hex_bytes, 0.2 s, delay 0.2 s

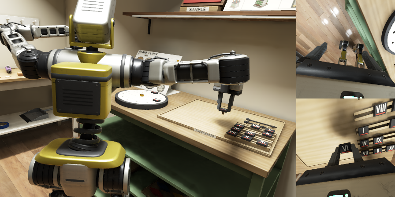R 363 286 891, 1 100 0, 77 -1 -64, 35. L -359 216 1107, 0 100 0, 100 0 0, 110. Base. Camera 388, 2 29 96, 100 -8 0

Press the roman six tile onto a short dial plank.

78D5AD7FB81380681EFF9800800800800800800000800800800
